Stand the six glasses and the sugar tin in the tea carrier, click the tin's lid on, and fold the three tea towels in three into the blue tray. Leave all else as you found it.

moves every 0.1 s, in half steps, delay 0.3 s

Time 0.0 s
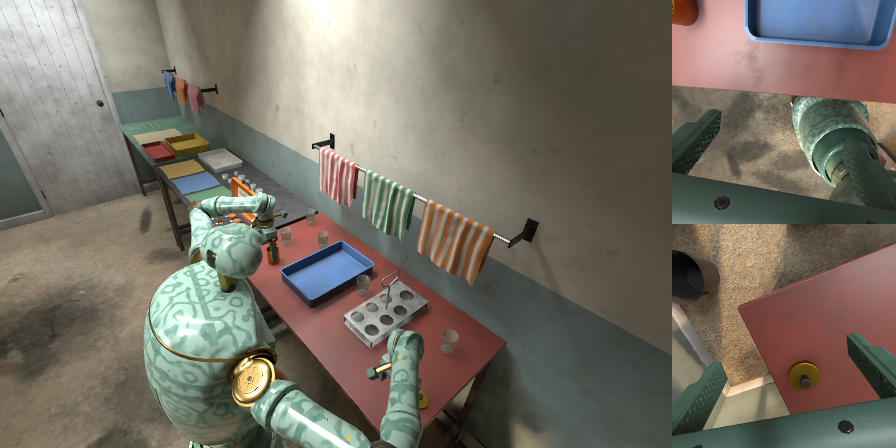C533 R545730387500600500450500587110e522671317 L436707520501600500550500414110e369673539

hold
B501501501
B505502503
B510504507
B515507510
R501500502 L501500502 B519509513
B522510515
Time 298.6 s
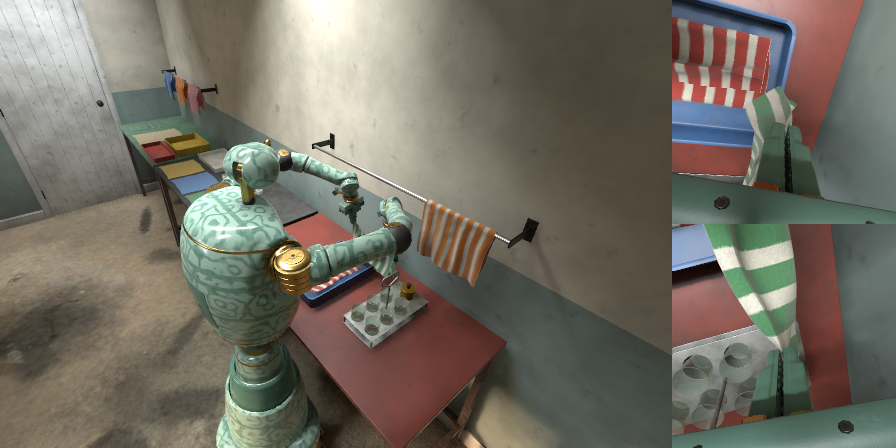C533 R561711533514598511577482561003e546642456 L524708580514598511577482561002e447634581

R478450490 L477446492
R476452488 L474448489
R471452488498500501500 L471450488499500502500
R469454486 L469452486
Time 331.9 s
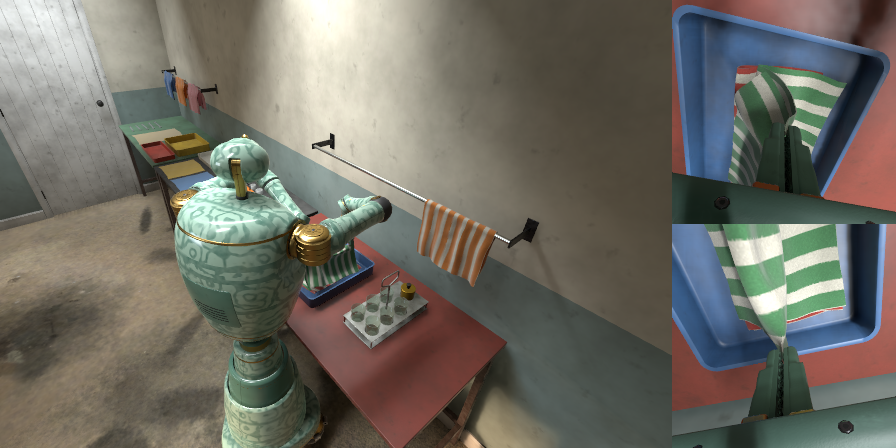C533 R520736576510599509437500577002e540650509 L472733538511599509438500578002e418641571

R486514515 L486514517
R490506509 L491510511
R495502504
R498500501 L498500501
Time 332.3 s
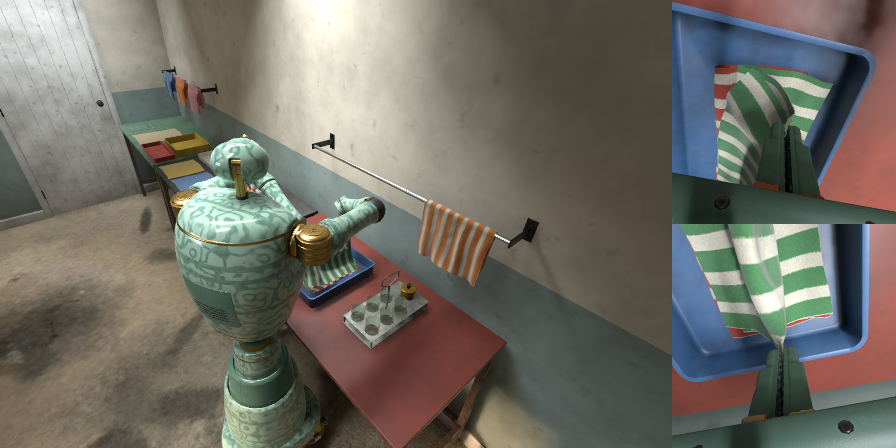C533 R517740581510599509437500577002e535654514 L468738543511599509438500578002e414643573

hold
hold
R498500501499500498500 L498502501
R495502504 L495504504498500499500
R492506509499500496500 L492506507496500495500
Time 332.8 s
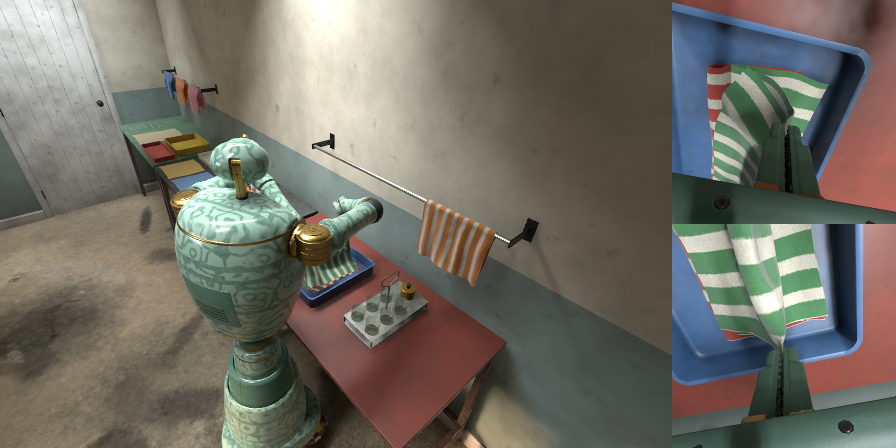C533 R516740582510599509437500577002e533655515 L468739544511599509438500578002e412644574

R489508514498500494500 L490508509496500493500
R486508515498500494500 L489512512496498493500
R486510515500502494500 L487514512496498493500
R488510516500502494500 L487512514496500493500
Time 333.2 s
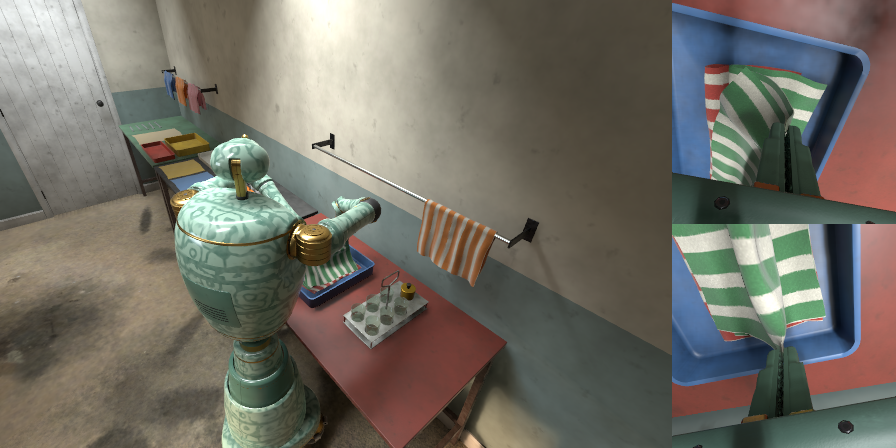C533 R515741583512599508437502577002e531655516 L467740545513599507438503578002e410645575

R486510517498500494500 L487512514496500493500
R486512517498500494500 L487514512496498493500
R487512514498500494500 L489516512496498493500
R489514514 L489516512496500493500
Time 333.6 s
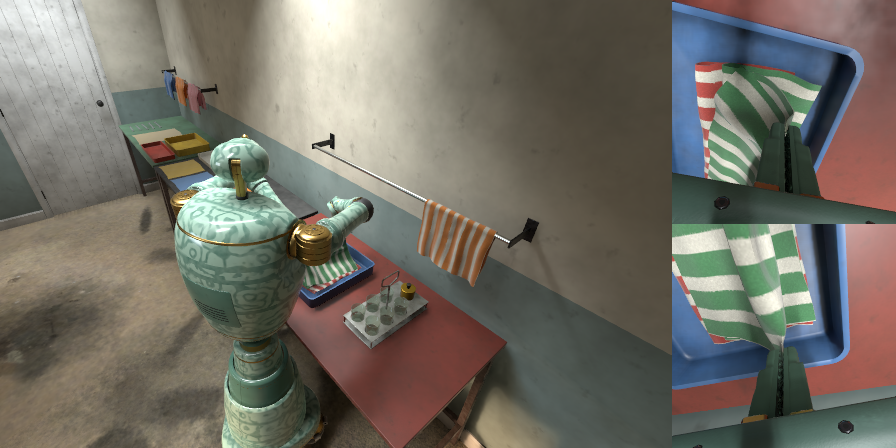C533 R512743587517598507437505578002e525658520 L464742548518598504438508578002e404647578

R489516514499500496500 L490516509496500493500
R489516512497500497500 L490518509494500493500
R489518512497500497500 L490520509494500495500
R491520511497500497500 L492520509494500495500e484516503
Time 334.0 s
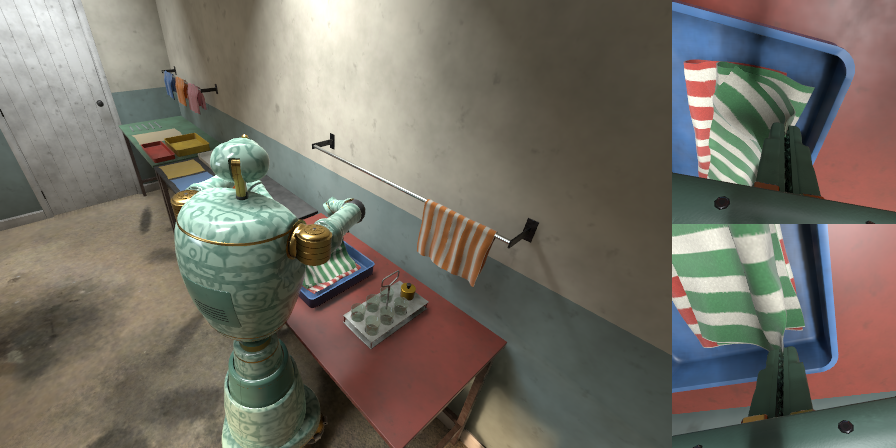C533 R510747590520598506438508578002e518661523 L462746551523597501438514577002e398651580

R492518509497500497500 L494520508494500495500e486514502
R495518506 L495520506
R497518503499498498500 L494518502
R497514503 L498514501499500498500
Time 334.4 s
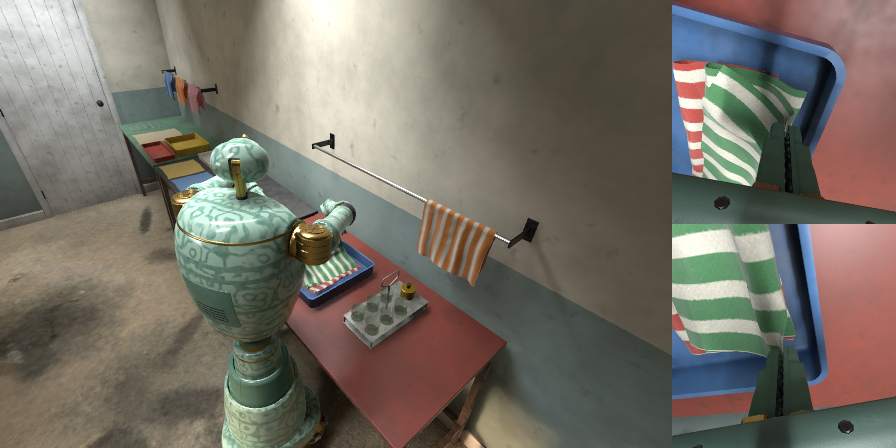C533 R507751592522598503438511578002e510666526 L460750553527596497438519576002e394655581

R498510501 L500508500
R498504501 L500504500
hold
hold
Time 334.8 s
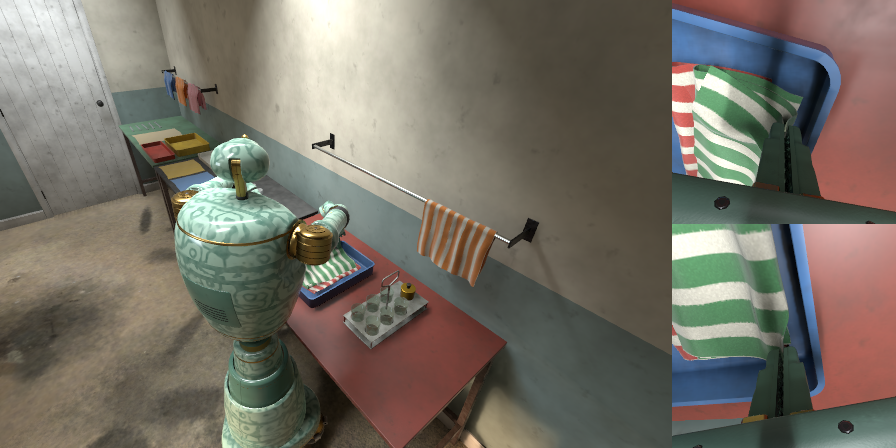C533 R507754593523597502437513577002e504670526 L459754554528596496439521576002e392658581

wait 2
R500498500500502500505 L499500498500500500510
L499498498500500500505
R499498498500500500507 L499498498500500500504
L500496500
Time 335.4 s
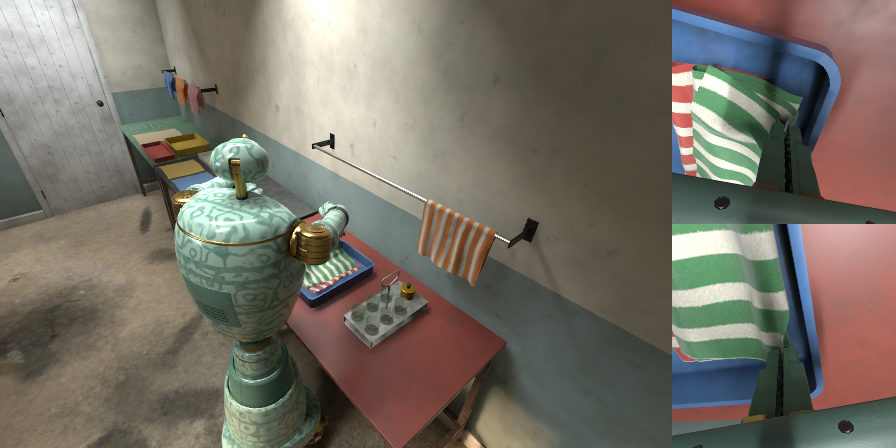C533 R507755593523597503438513577002e503671526 L459754554528596496439521576002e392658581

R502496499500500500504 L500496500500500500505
R500496500
R498494501500500500503 L500496500501500502503
R498492499 L500494500
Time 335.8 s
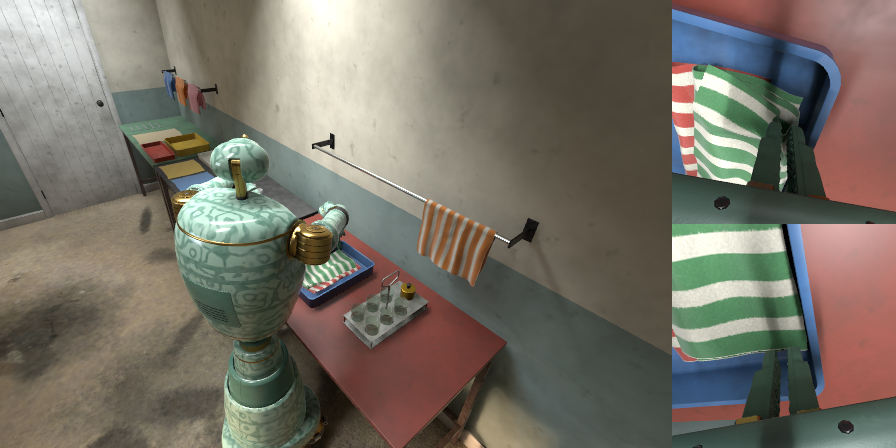C533 R507754593523597502438513577013e503671526 L459754554528596496439521576013e392658581

R499486498 L500488500
R502480499 L500480500
R500474500500500500504 L498472501500500500504
R499470498501500502500 L498470501
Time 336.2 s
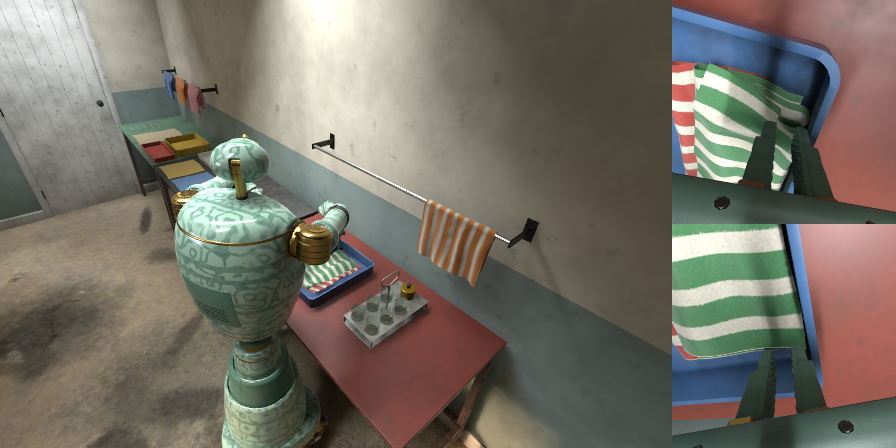C533 R507753593523597502438513577016e504670526 L459753554527596496438520576016e392657581

R501464496501500504504 L501464498503500503504
R504456493504500505500 L505456494507500508500e522456498
R509450489504500507503 L508450491508500512503e537450491
R511446486505500509500 L509448489510500514500e538448489
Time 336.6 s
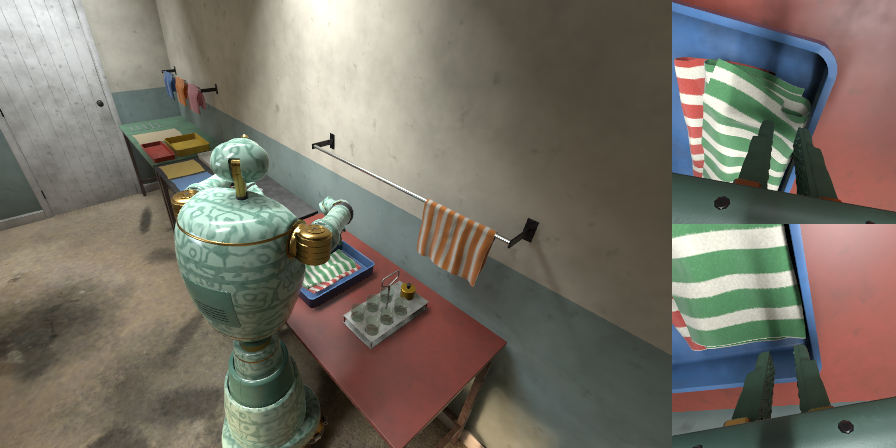C533 R507748593522597503438512577024e507665527 L459748554527596496438520576024e391654582

R509444487505502509503 L509446489510500514503e536448487
R506446486503502510500 L509446489510500514500e539446482
R507452488503500510500 L508452491508500512500
R508460491504500507500 L506462492507500508500
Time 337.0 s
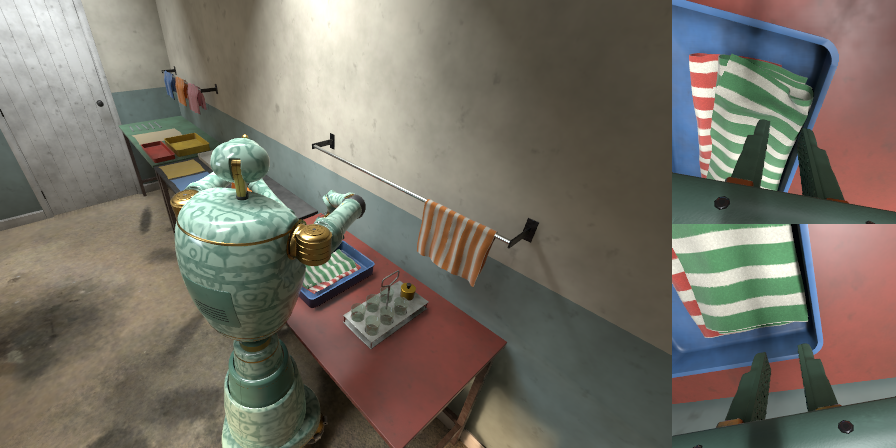C533 R509737591517598506437506578030e518656524 L461737552519598503437510577030e397644580

R505478494501500504500 L503478495504500507500
R501490498 L501488498
hold
hold
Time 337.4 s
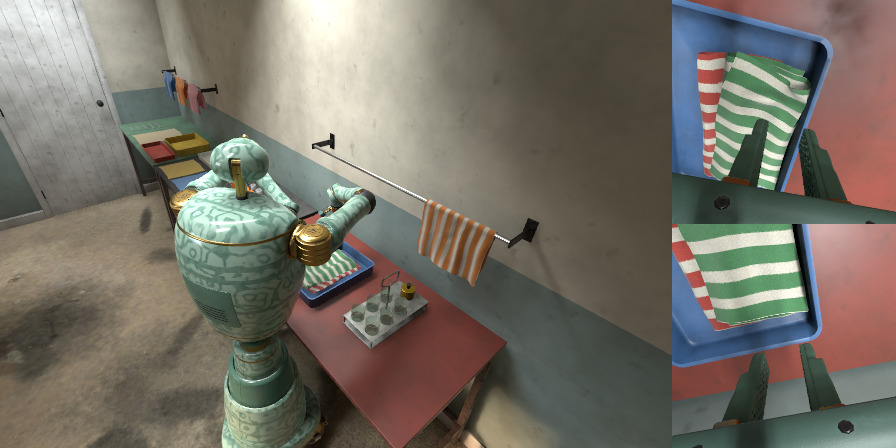C533 R510728589512599509438500578030e526649520 L462728550511599508437501577030e403634577

hold
R499490498502502501506 L497492505502504499506
R502480499502506501511 L495482512502508499511
R506464498502512501500 L493464519502512501500
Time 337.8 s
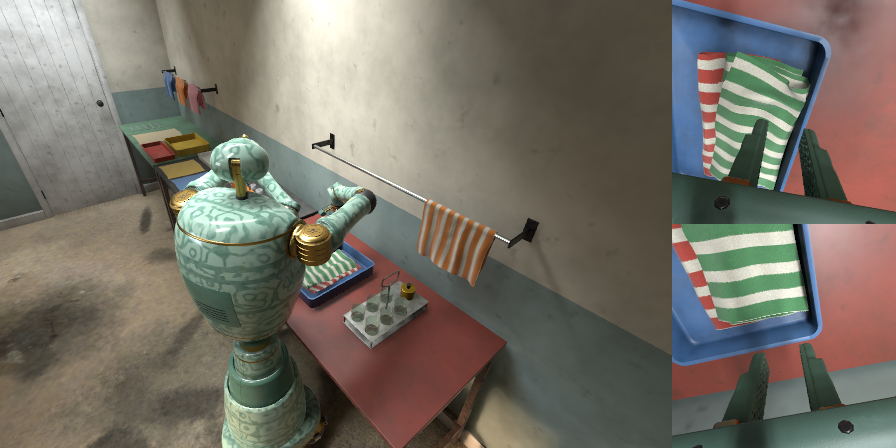C533 R510727589511599508437501578030e527648520 L462727550510599509437500577030e404633576

R507450496505518503504 L489448528505516503504
R511434495506522505500e525470480 L486434537507522504500
R512426492506526505500 L483426542507526504500
R512422492507528504500 L484422544506526505500
